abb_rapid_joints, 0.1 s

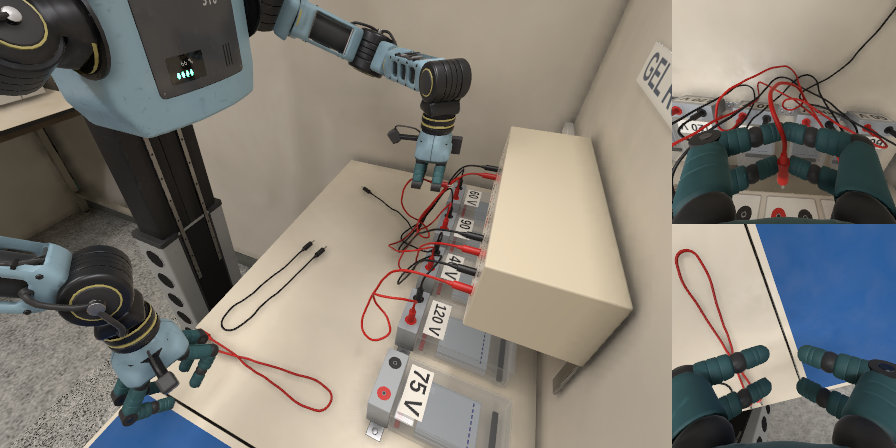R joints 27 93 -77 131 45 -48 165, 280 -342 88, 15 0 -99, -31 -95 -5, 23, tips 19 -20 109, 19 20 109, -19 20 109, -19 -20 109. L joints 56 39 -64 95 63 -94 -35, 493 175 191, 3 0 -100, -10 99 0, 0, tips 19 4 107, 19 -5 107, -19 -11 106, -19 10 106. Torso joints 885. Base. Camera 591 -441 580, -36 69 -63, 89 45 -2
T_ROB_R: MoveAbsJ [27.4,92.6,-77.3,131.3,44.7,-47.9,165.3], vmax, fine, tool0;
T_ROB_R: g_MoveTo 23.4;
T_ROB_R: Set_thumb [18.6,-20.1,109.1];
T_ROB_R: Set_index [18.6,19.5,108.7];
T_ROB_R: Set_middle [-18.6,19.7,108.8];
T_ROB_R: Set_ring [-18.6,-20.0,108.8];
T_ROB_L: MoveAbsJ [56.0,39.0,-63.6,95.5,63.4,-94.4,-35.0], vmax, fine, tool0;
T_ROB_L: g_MoveTo 0.0;
T_ROB_L: Set_thumb [18.6,3.8,107.4];
T_ROB_L: Set_index [18.6,-5.0,107.2];
T_ROB_L: Set_middle [-18.6,-10.8,106.1];
T_ROB_L: Set_ring [-18.6,10.1,106.2];
Set_torso [884.6];
Set_base [0.0,0.0,0.0];

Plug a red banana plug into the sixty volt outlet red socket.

T_ROB_R: MoveAbsJ [27.4,92.7,-77.3,131.4,44.6,-47.9,165.3], vmax, fine, tool0;
T_ROB_R: g_MoveTo 23.6;
T_ROB_R: Set_thumb [18.6,-20.5,109.2];
T_ROB_R: Set_index [18.6,20.0,108.6];
T_ROB_R: Set_middle [-18.6,20.0,109.0];
T_ROB_R: Set_ring [-18.6,-20.3,109.0];
T_ROB_L: MoveAbsJ [59.4,33.8,-64.5,82.6,62.7,-92.0,-46.8], vmax, fine, tool0;
T_ROB_L: Set_thumb [18.6,-11.2,92.3];
T_ROB_L: Set_index [18.6,16.6,83.4];
T_ROB_L: Set_middle [-18.6,10.1,85.3];
T_ROB_L: Set_ring [-18.6,-10.7,85.3];
Set_base [0.0,-0.1,0.0];
